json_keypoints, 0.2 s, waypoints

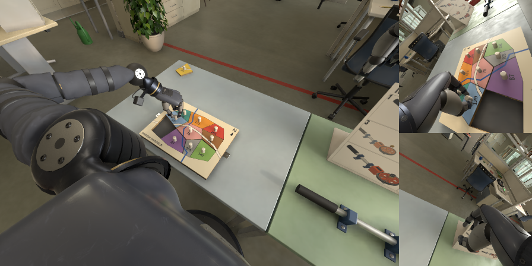R 611 13 331, 0 0 -100, 100 0 0, 12, tips 15 28 124, 16 66 126, 6 43 74, -10 40 66, -21 39 60. L 345 443 43, 2 -2 -100, -72 69 -3, 3, tips 15 -33 124, 16 -57 126, 6 -44 66, -10 -41 59, -22 -41 54. Base. Head 45 55. Camera 101 51 557, 40 41 -82, 71 -70 0
{"right": {"points": [610.8, 13.1, 451.3, 594.8, 13.1, 331.3, 626.7, 13.1, 331.3], "thumb": [15.1, 27.6, 124.1], "index": [15.6, 65.5, 125.8], "middle": [6.3, 43.5, 74.3], "ring": [-9.9, 40.4, 65.8], "little": [-21.3, 39.0, 59.6]}, "left": {"points": [343.1, 445.3, 162.8, 336.9, 450.6, 42.5, 353.2, 434.9, 43.1], "thumb": [14.7, -33.0, 124.5], "index": [15.8, -57.3, 126.1], "middle": [6.5, -43.9, 66.3], "ring": [-10.0, -40.8, 59.4], "little": [-21.6, -41.1, 53.6]}, "base": [0.0, 0.0, 0.000], "head": [0.789, 0.962]}

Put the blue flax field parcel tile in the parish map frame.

{"right": {"points": [610.6, 12.8, 451.4, 594.5, 12.8, 331.5, 626.5, 12.8, 331.4], "thumb": [15.2, 27.2, 125.0], "index": [15.5, 65.5, 125.8], "middle": [6.3, 43.5, 74.4], "ring": [-9.9, 40.5, 65.8], "little": [-21.0, 39.0, 59.7]}, "left": {"points": [344.0, 445.5, 159.2, 338.8, 449.9, 39.0, 353.2, 436.0, 39.5], "thumb": [15.5, -41.2, 122.6], "index": [16.8, -49.5, 123.8], "middle": [6.4, -43.9, 66.0], "ring": [-10.2, -40.9, 59.3], "little": [-21.2, -41.1, 53.4]}}
